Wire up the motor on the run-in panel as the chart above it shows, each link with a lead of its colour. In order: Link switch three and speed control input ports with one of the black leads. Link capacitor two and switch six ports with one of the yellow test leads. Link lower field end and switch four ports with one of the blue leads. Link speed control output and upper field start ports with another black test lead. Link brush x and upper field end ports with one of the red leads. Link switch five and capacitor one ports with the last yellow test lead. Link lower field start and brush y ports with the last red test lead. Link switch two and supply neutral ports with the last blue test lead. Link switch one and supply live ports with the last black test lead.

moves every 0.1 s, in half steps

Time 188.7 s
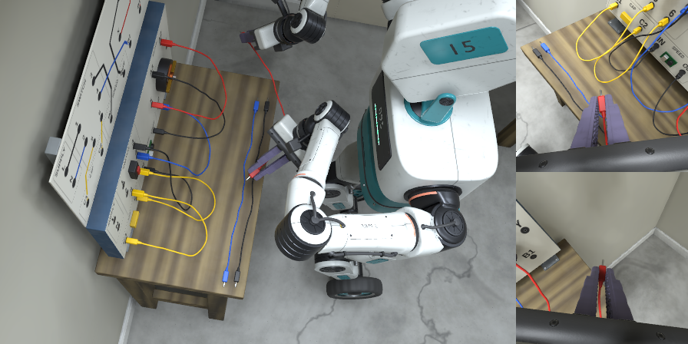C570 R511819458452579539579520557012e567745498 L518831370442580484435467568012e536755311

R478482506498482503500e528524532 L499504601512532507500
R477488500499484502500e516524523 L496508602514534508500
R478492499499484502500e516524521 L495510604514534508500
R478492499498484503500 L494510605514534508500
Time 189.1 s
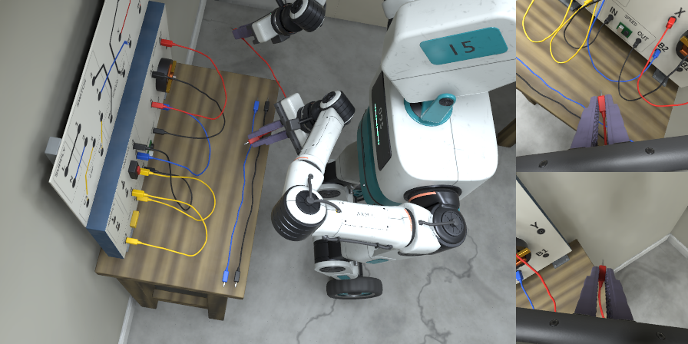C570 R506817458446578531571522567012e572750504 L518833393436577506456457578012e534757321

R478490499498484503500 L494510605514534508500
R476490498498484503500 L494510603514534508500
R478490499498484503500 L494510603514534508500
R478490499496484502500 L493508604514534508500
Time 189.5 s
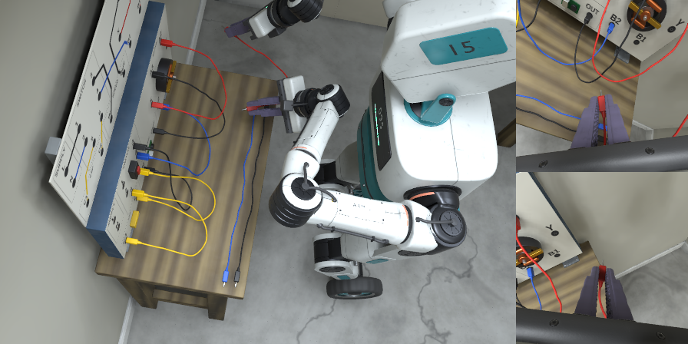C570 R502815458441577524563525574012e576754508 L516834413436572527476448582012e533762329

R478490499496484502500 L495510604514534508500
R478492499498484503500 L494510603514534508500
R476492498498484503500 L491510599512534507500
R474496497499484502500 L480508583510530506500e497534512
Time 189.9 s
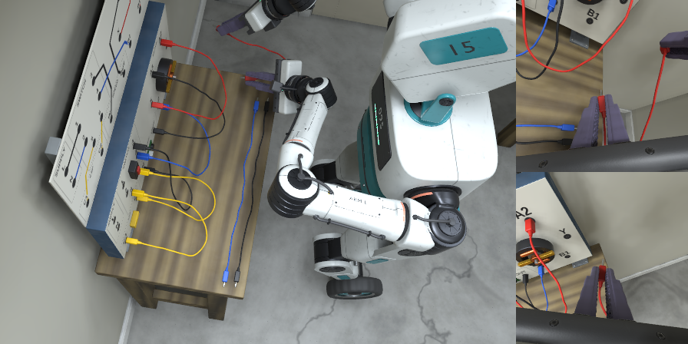C570 R497813457437577515553527580012e580758511 L515836436442565549501440580012e533768335

R472500493499482502500 L465510561509522505500e496532500
R466506487498482503500 L443510527507514504500
R461510484495482504500 L427510499
R460516481496480502500 L415510483502502501500
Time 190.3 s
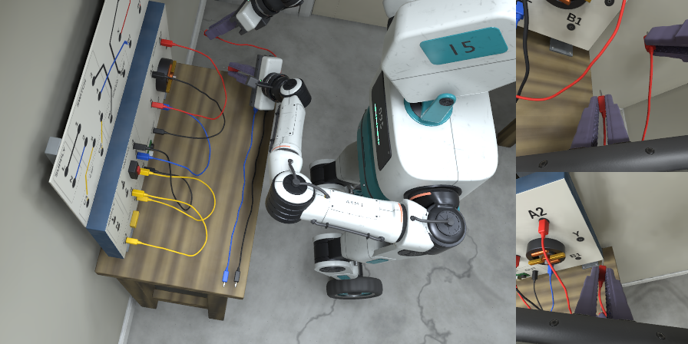C570 R488814454434575503539530587012e579759511 L502839444446560559512436576012e532773334

R458516480498478503500 L411508478
R459516479497480505500 L411508478
R459516479495480504500 L414508480500500500500
R460514481496480502500e484494491 L417508480
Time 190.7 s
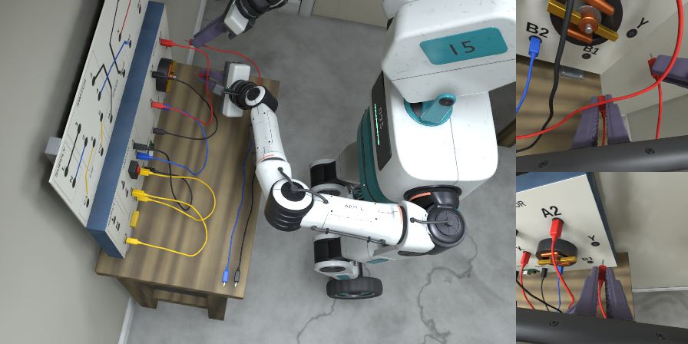C570 R479818450433574491524533591012e576761510 L482841439447560559512436576012e532774330

R463512483498482503500e483494490 L423508481
R473508487498486503500 L442504485
R483508490499492502500 L464502491
R491502495499496502500 L483500497
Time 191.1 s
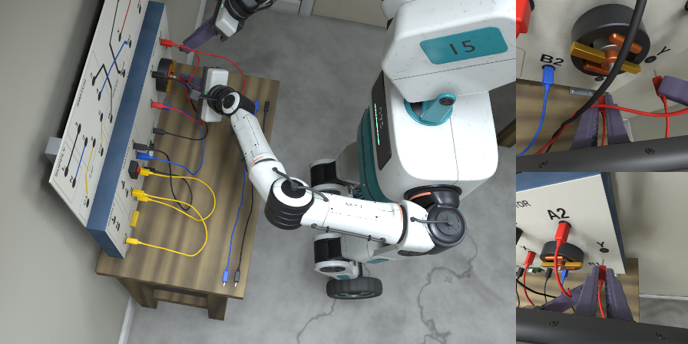C570 R473820447433573484515534593012e573760509 L471842437447560559512436576012e532774331

R498500499
hold
hold
hold
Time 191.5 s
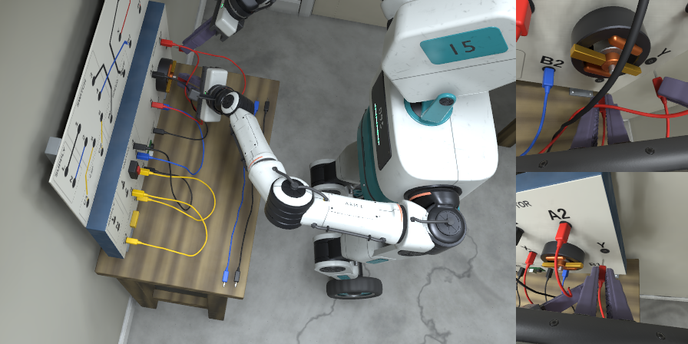C570 R473820447433572484514534593012e573761509 L471842437447560559512436576012e532774331

R492500502501500498500 L493500500501500503500
R482500503500500496500 L485500503500498504500
R479500504 L480502502501498503500
R482500503 L480500502
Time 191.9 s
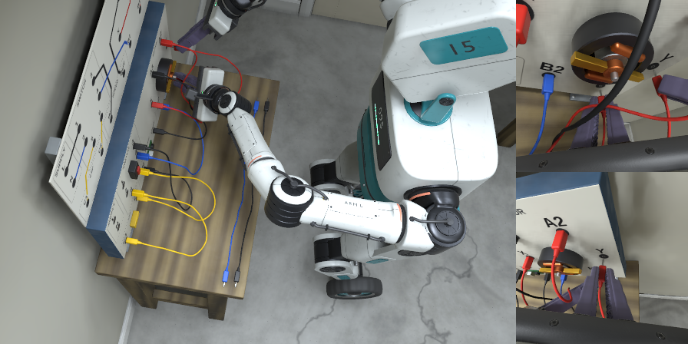C570 R470820448435574484515534593012e571760507 L468842437445559559513436576012e532775332

R482500503 L480500502e503494515
R480500502 L480498502
R479500504501500503500 L479498504
R476500502 L474500501501498503500
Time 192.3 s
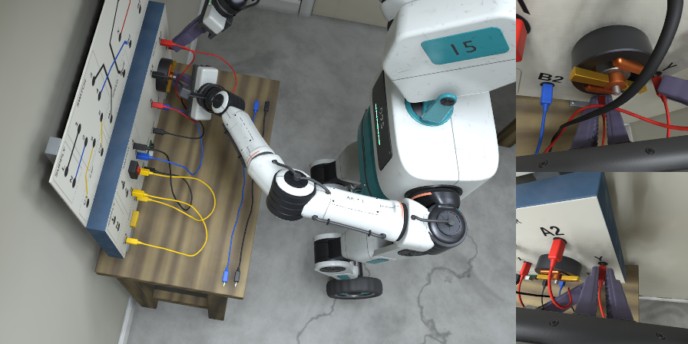C570 R467820449434574484515534593012e569759506 L464842438445559559513436576012e533774336

R470500504500502504500 L468500503
R466502503 L464500502501496503500
R467502504 L468500503
L471500502
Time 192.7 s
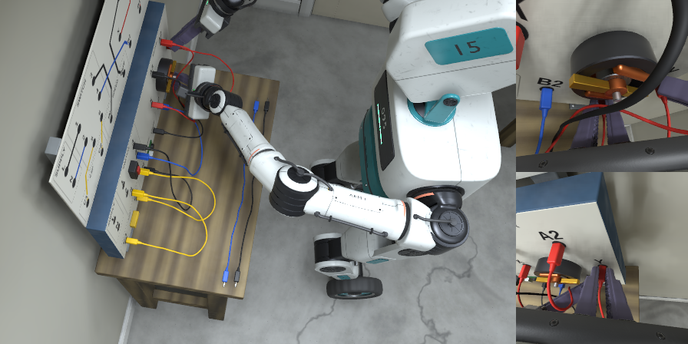C570 R466820449435574484515534593012e567759505 L463842438445559559512436576012e533774338

R470502504500502507500
hold
hold
R480500502 L482500499
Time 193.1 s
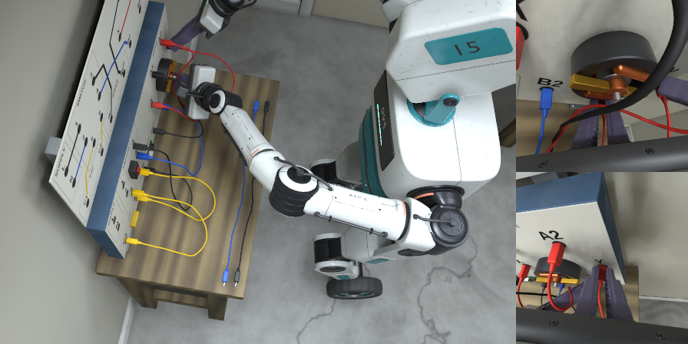C570 R466820449435574484516534593012e567759505 L463842438445559559512436576012e533774338

R493500500500500504500 L492500498501500503500
R501500498 L500500496502500501500
R505500499499500502500 L505500496
R505500499 L505500496500500500500
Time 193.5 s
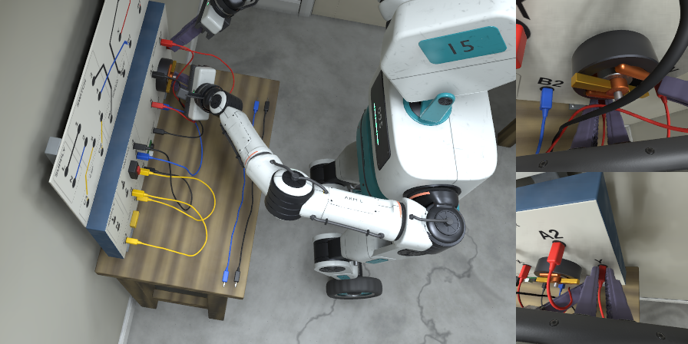C570 R466820449434573484515534593012e568760506 L463842438445558559513436575012e532774336

hold
hold
R503500499501500498510 L502500497498500499510
R500500500501500498507 L499500497
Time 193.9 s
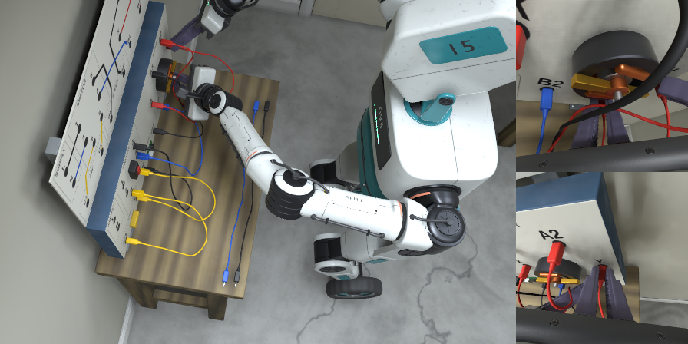C570 R466820449434573484515534593012e568760506 L463842438445559559513436576012e533774336

L501500498
hold
R504500500 L504500500
R506498501 L505500499
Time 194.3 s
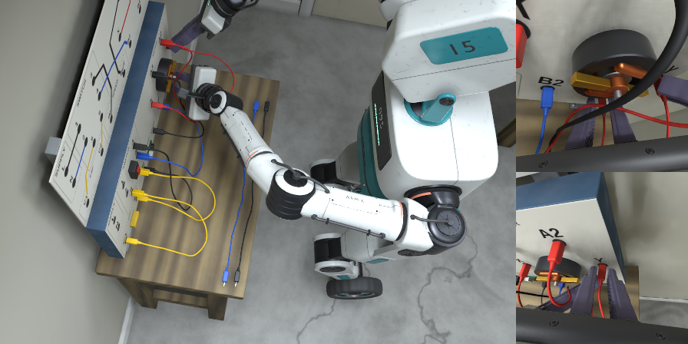C570 R466820449434574484515534593019e569760506 L463842438445559559513436576022e533774336

R509494501 L507496495
R513490501 L512490491500500500496
R521482503 L522484485
R527476506500502500500 L536480482
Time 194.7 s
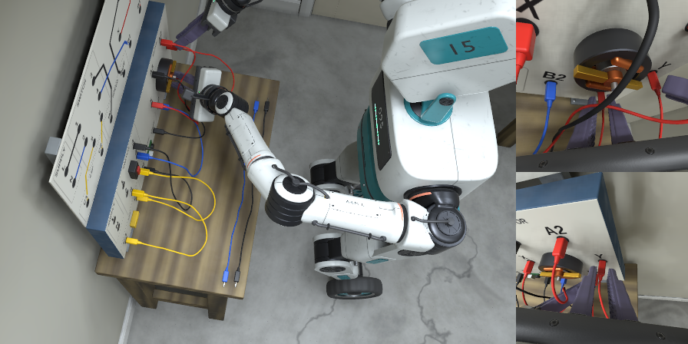C570 R470817449434573484516534593019e571760507 L467839435445559559513436576018e532772332

R523476509501506498500e518490506 L556480486
R519480511502510497500e511486502 L575482495
R515486511502514497500e504488498 L590482501
R509488512504516498500 L600484507
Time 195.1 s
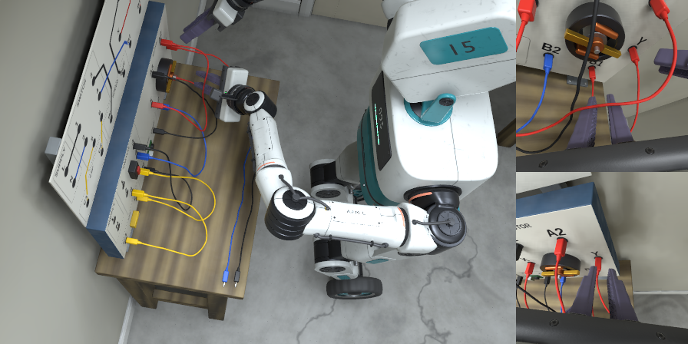C570 R474813452434575491524533591019e574758508 L485835434445559559513436576018e532770325

R508490514504516498500 L603486509e502488501
R511488513502516497500 L603484506500498500500
R518488513502516497500 L591480490498494496500
R527488513502514497500 L571474469496488495500
